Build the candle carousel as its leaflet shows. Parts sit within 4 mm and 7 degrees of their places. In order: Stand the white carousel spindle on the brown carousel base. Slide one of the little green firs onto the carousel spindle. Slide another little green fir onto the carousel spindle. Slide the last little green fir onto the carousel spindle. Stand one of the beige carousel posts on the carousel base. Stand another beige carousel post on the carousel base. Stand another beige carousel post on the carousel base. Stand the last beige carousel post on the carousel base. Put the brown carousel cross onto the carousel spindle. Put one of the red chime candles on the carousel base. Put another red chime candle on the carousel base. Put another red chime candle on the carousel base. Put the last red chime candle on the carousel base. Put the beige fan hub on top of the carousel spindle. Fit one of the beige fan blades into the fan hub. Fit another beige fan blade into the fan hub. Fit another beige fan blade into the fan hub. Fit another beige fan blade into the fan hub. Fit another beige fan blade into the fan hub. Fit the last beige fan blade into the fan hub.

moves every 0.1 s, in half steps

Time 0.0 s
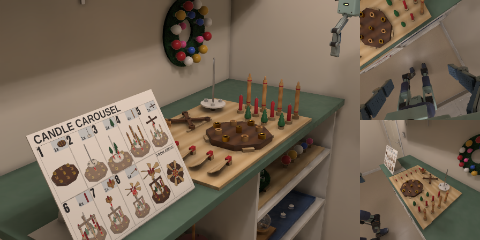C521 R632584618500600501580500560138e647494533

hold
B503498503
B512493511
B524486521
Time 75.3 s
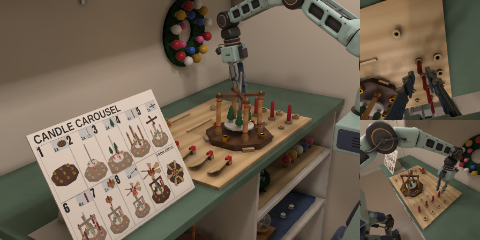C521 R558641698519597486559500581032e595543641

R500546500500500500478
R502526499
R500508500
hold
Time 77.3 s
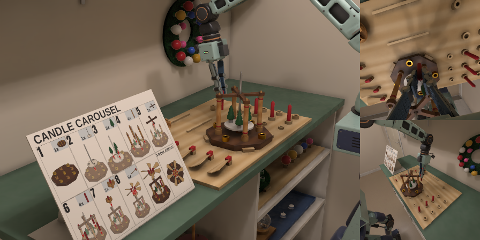C521 R534628651519597487559500581013e588524617

R469524437
R484534466
R494534490
R500522500
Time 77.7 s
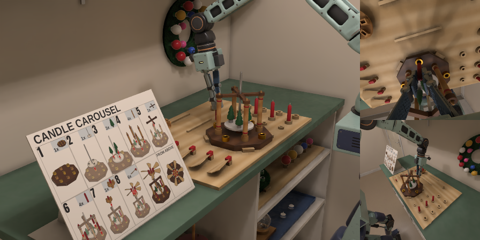C521 R531634645519597486559500581013e585525615

hold
R500500500
hold
hold
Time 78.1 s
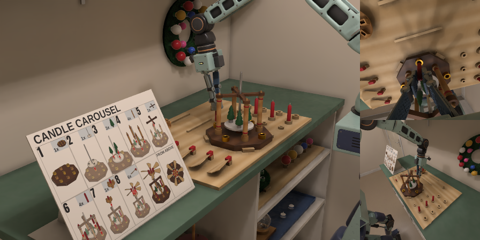C521 R531635645518597486559501581013e585526615

R501504502503500503500
R501510502505500506500
R501514502
R500518500
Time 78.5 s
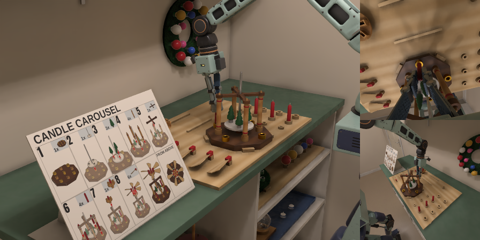C521 R531636645516598488559500581013e585524615

R500522500
R498520501
R500512500
hold
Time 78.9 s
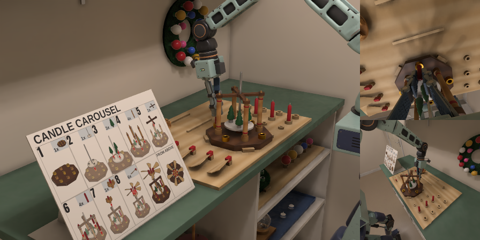C521 R531640645516598488559500581013e584526615

hold
hold
R500500500500500500513
hold
hold
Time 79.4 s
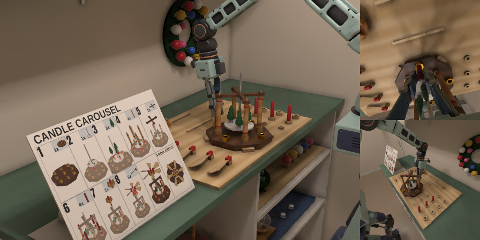C521 R531640645516598488559500581025e584526615

hold
R493492504500500500506
R481480514
R476470524
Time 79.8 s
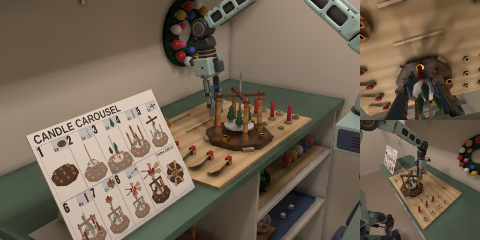C521 R529638646516598488559500581032e584527616

R481466533501500502500
R503468543504500505500
R536480551505500506500
R569490554505500509500
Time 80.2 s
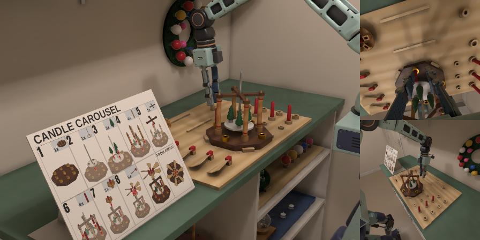C521 R530632655513599491559500581032e586525618

R594498556506500510500
R610502547508500512500
R614504533509500511500
R619506521508500509500
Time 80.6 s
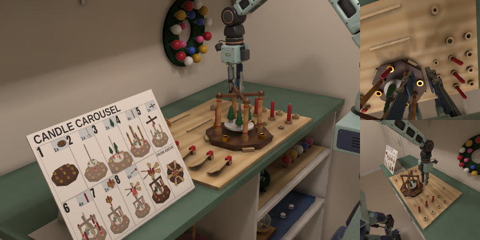C521 R553632666505600496559500581032e602514618

R618504511508500509500
R620504507508500509500
R620504504507500508500
R616504502505500506500
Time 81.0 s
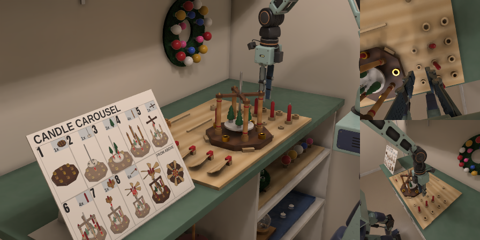C521 R579634668497600502558500581032e618504613

R608504502504500505500
R585504500503500503500
R557504501501500502500
R530502501
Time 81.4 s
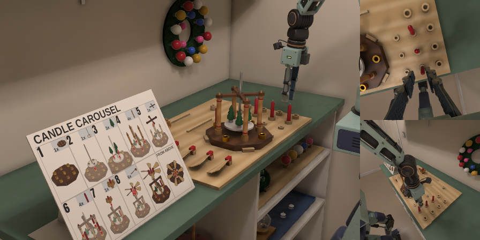C521 R599634668493600505558500581032e628500610

R511500501
hold
hold
hold
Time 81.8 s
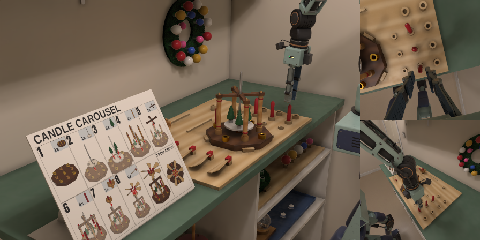C521 R600634668494600505558500581032e629500610

R500526500
R499550498
R499554498
R500546500500500500478
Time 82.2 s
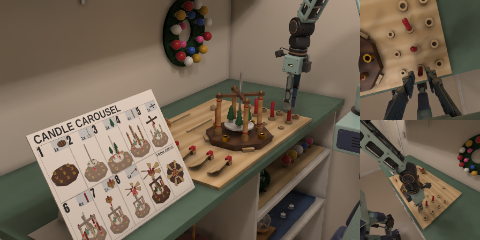C521 R600643668494600504558500581032e626503616

R500526500
hold
hold
R500498500501500502495
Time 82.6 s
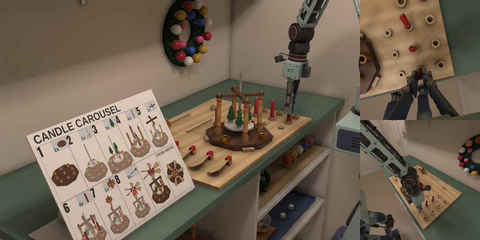C521 R600646668494600505558500581013e625505618

hold
R500496500
R500478500
R500458500
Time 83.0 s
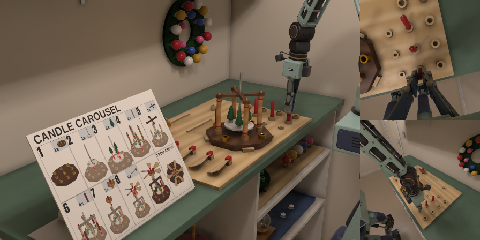C521 R600644668493600505558500581013e626504617

R498444494
R491444484
R476452460
R460462436
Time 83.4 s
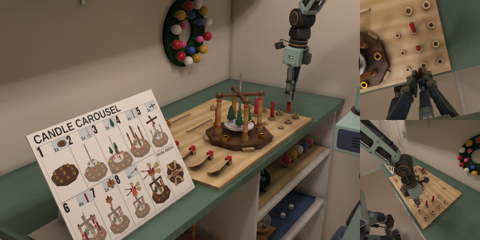C521 R597632663493600505558500581013e629499606

R449474414
R440482401
R433486393
R435490395497500500500
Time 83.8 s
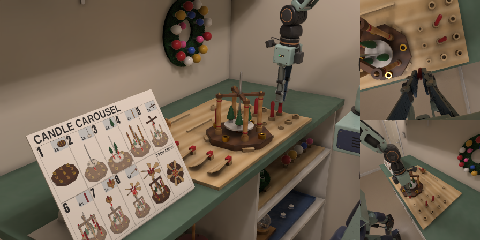C521 R584628643494600506558499581013e629495593

R430498396
R433506405
R443516425
R457524450
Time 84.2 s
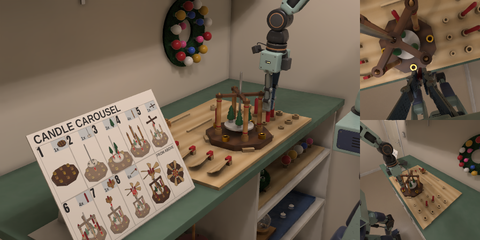C521 R570629622494600505559499581013e626495588

R475532477
R491534492
R499522498
hold
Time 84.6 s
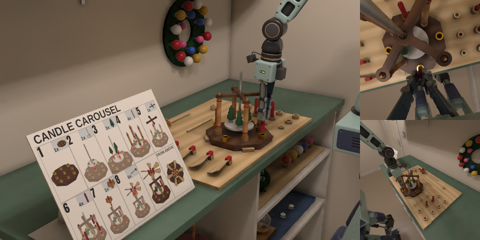C521 R566635619493600504559500581013e620496592

hold
hold
R500504500
R500510500
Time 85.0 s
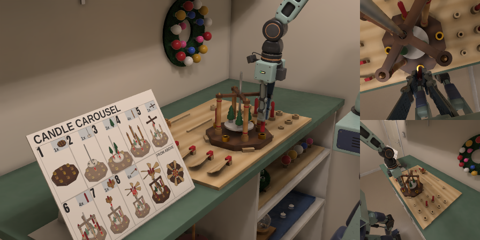C521 R567635619493600504559500581013e620497592

R500514500
R500516500
R500520500
R500520500
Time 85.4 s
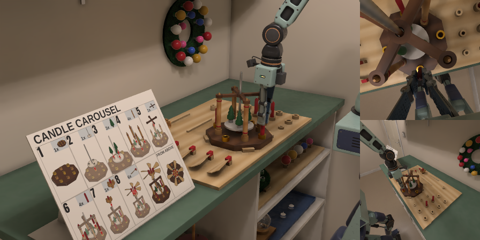C521 R567639619493600504559500581013e617498594

hold
R500502500
R500500500
hold
